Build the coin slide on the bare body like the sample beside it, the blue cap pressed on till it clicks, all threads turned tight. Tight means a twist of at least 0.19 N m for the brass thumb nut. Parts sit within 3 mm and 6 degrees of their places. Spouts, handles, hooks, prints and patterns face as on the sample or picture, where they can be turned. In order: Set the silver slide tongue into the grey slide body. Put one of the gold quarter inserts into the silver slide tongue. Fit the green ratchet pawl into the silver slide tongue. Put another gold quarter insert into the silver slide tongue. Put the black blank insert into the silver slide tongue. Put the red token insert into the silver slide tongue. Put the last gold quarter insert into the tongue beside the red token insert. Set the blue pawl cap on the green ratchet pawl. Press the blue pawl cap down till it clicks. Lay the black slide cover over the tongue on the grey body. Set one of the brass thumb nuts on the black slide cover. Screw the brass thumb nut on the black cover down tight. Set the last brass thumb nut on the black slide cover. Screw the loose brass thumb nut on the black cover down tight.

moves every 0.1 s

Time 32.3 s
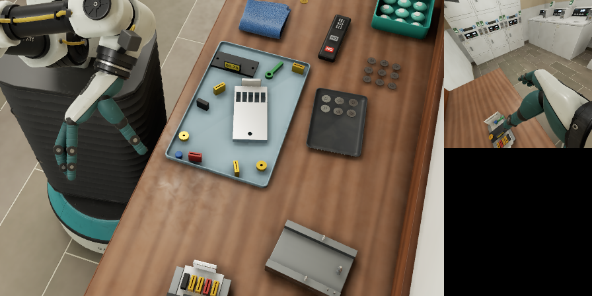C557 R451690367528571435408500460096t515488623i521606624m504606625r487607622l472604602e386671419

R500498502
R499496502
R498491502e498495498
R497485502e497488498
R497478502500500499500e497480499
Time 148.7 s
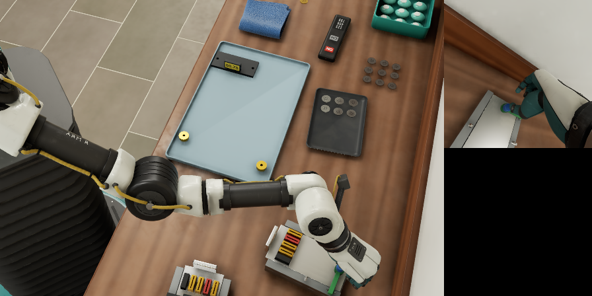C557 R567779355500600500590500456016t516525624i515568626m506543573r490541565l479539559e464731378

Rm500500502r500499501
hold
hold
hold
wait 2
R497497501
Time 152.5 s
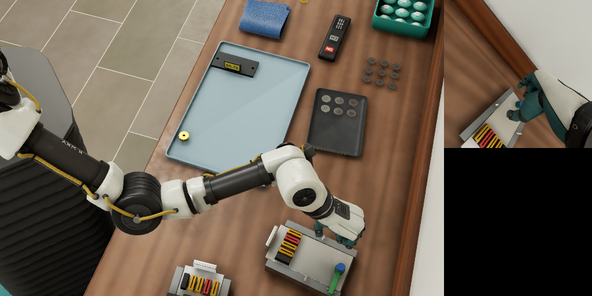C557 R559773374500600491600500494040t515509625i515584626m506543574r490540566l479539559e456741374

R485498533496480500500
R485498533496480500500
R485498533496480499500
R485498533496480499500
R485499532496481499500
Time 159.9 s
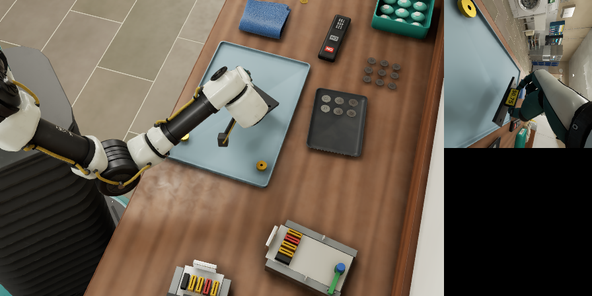C557 R515776468550572548431500572027t515517624i516574625m506544563r490541557l478541551e439758404

R512495449501519498500
R512495450501519498500
R512496450501519498500t501522496m500501500r499501499
R513496450501518499500
R513495449501518498500
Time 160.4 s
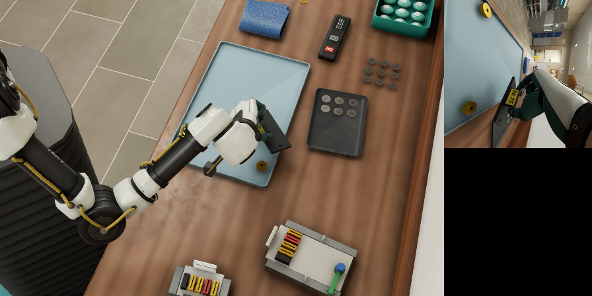C557 R523774440565570530458500591028t515517624i516574625m506545563r490542556l478541551e434759377

R513495449500519498500
R512495450500519498500
R513495450500519498500
R513495449500518498500
R513495450500518498500
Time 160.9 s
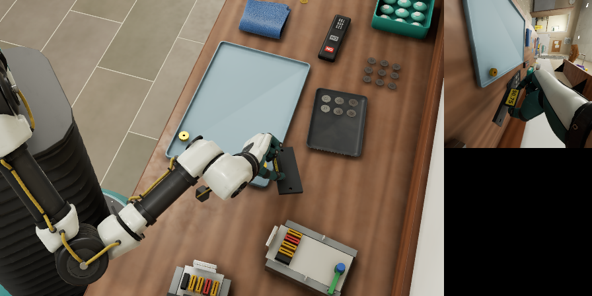C557 R530773413572569507490500600028t515517624i516574625m506545563r490542556l478541551e430750352

R513496450500519498500
R514496450499519498500
R514496450499519498500
R514495451499519498500
R514495450500519498500
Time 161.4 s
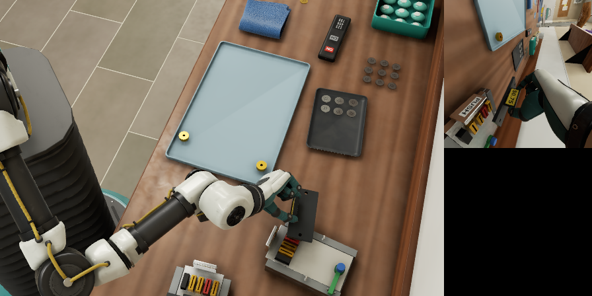C557 R538771386572567482524500597028t515517624i516574625m506545563r490542556l478541551e428737336

R514495450500519498500
R512500457499516499500
R509507469499512499500
R505510482499508499500
R501505493
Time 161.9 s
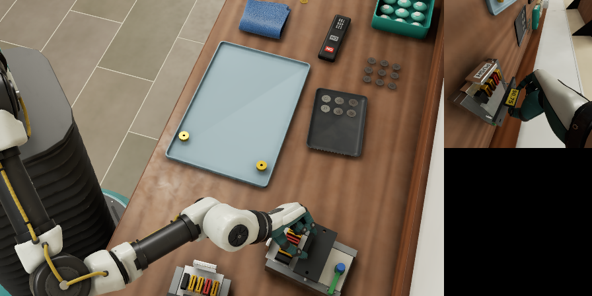C557 R543774368568566467544500590028t515517624i516574625m506545563r490542556l478541551e427733333

Rt502522495r500501500
hold
hold
R500503501499500498500
R500507502499501496500
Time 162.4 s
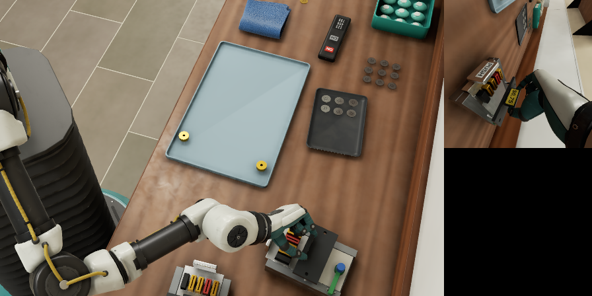C557 R543775368569564466545500590028t516517624i516574625m506545563r490543556l478541551e427735334

R499506502
R499501502499500498500
hold
hold
hold
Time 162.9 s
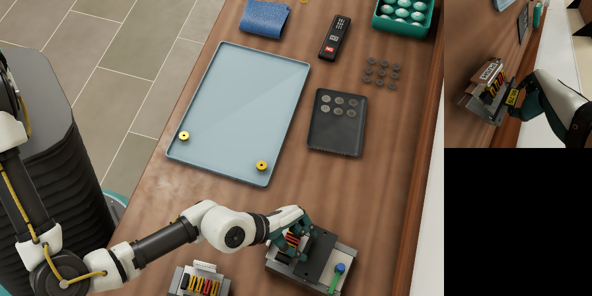C557 R543777368570562465545500589028t516517624i516574625m506545563r490543556l478541551e425738336

R499497500499499499500
hold
R498497500499499499500
hold
hold
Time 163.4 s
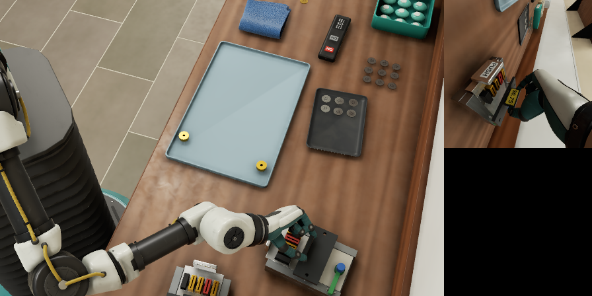C557 R543776368571561465544500590028t516517624i516574625m506545563r490543556l478541551e425737335

hold
hold
R500499501499500500500
hold
R499501501499500499500
R499503501
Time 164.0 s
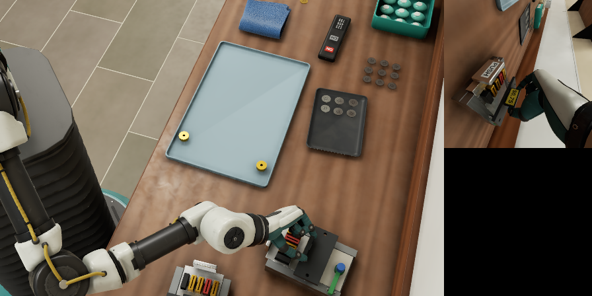C557 R543777368572560465544501590028t516517624i516574625m506545563r490543556l478541551e425738336

R499504501
R499504502
R499504501
R499504501
R499504501
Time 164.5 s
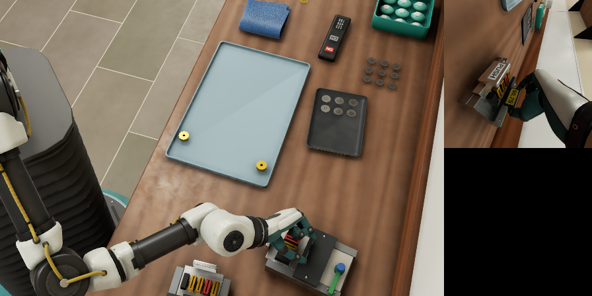C557 R543780368572560465544501590028t516517624i516574625m506545563r490543556l478541551e424741338

R499504501
R499503501t500522496
R499501501
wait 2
Rt500511498i501489498
Rt501500500i500499500
Rt500498500i500502500
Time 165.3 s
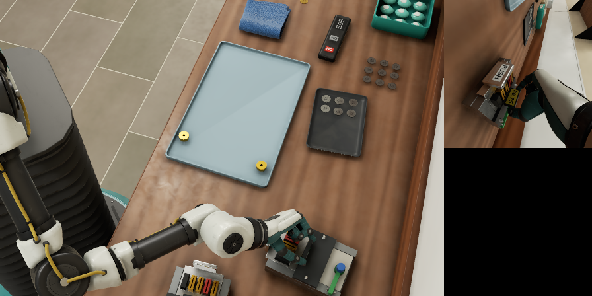C557 R543782368572560465544501590030t516515624i515575625m506545563r490543556l478541551e424742339

Rt500496500i500504500
Rt500494500i500508500m500499503r500499502l500499501
Rt500495500m500499506r500498504l501497503
Rt500498500i500504500r500499503l501498505
Rt500501500m500500506r500499507l501499503
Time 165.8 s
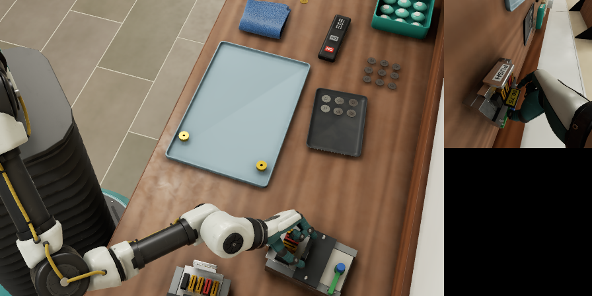C557 R543782368572560465544501590039t516510624i515583625m506544568r490541560l479539555e424742339

Rm500500505l500500502
Rm500499505r500499505l500500502
R499491501r500500502
R499477501l501500502
R499473501l501500502
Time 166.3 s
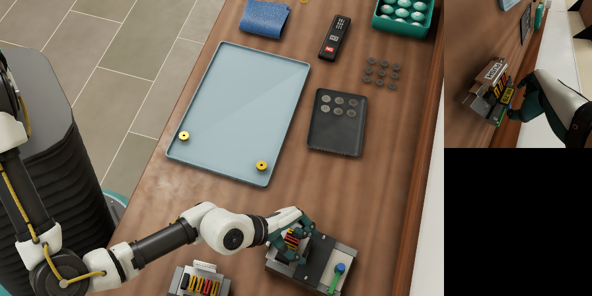C557 R543777368572560465544501590037t516511624i515583625m506543574r490541566l479539558e424740337

R499484501
hold
Rl500500501
hold
Rt499500500
Rt499498500i501504500m500500504
Rt499491501i503511501m499505522
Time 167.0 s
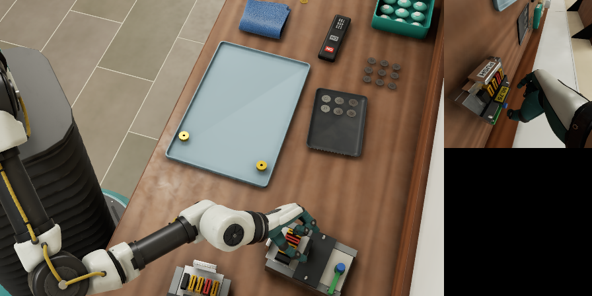C557 R543775368572560465544501590039t515510625i516585626m506543577r490541566l479539559e425737335

Rt500483500i505518500m499527543
Rt500481498i506518498m500552544
Rt500486498i506512498m501555527
Rm502538508
Rm501517500
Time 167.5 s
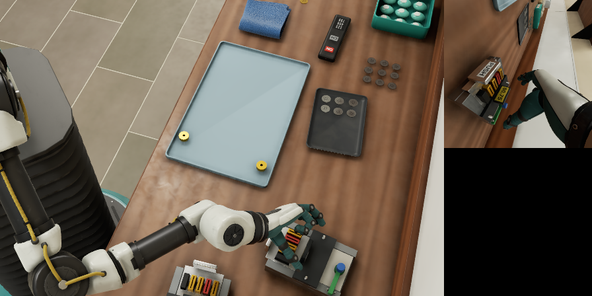C557 R543775368572560465544501590096t515488623i524606624m506603626r490541566l479539559e425737335

hold
R499498502500500501500t500510501i500495501m500494499
R496496511502498505500t500516501i500488501m500488500
R493494522504496509500t500515501i500486501m500488500
R489495532506494513500t500512500i500488500m500487500
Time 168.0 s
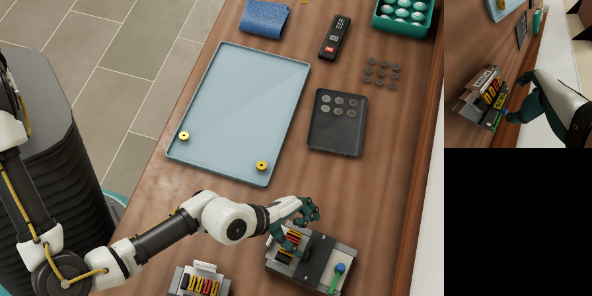C557 R541774374568567469540501592075t515504624i524593626m506593625r490541566l479539559e427736335

R487499537507493516500t500513500i500489500m500488500
R486500540507493517500t500514500i500489500m500488500
R486500541507493517500t500513500i500489500m500488500
R487500541506493518500t500510500i500488500m500488500
R487500540506493518500t500499500i500499500m500499500
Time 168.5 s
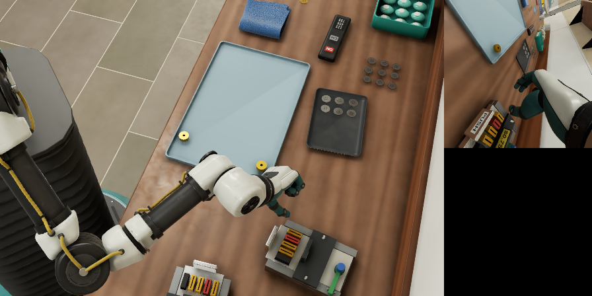C557 R534776395547587486528501596038t515521624i524575626m506574625r490541566l479539559e433742345

R487500541505492518500t501506499i499496499m500496499r500500499l500501499
R487501540505493518500t501500500i500498500m500499500r500499500l501500500
R488502540504493518500t501509498i500492499m500493499r500500499l500500499
R488504541504493518500t500500501i500497500m500497500r500500501l500500501
R487508541503493518500t500505500i500498500r500501500l500501500
